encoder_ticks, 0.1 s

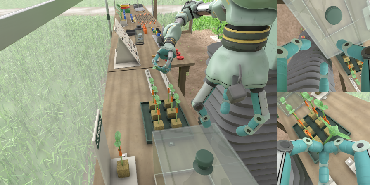R joints 52 79 -77 136 -105 23 -62, 377 -171 156, 37 77 -52, 42 -64 -65, 2, tips 0 -11 132, 7 4 132, -6 4 132. L joints 137 68 -120 127 -105 112 19, 346 333 289, 0 0 -100, 100 1 0, 54, tips 0 35 147, 30 -18 147, -31 -17 147. Torso joints 396. Base. Camera 520 596 539, -3 -84 -54, -99 8 -7
2645,2947,1170,3600,850,2315,1345,2,0,-11,132,7,4,132,-6,4,132,3609,2819,678,3496,856,3317,2269,54,0,35,147,30,-18,147,-31,-17,147,396,0,0,2048

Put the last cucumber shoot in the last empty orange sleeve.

2613,2950,1167,3613,788,2254,1357,0,0,-9,131,4,3,130,-3,1,130,3609,2819,678,3496,856,3317,2269,54,0,35,147,30,-18,147,-31,-17,147,396,0,0,2048
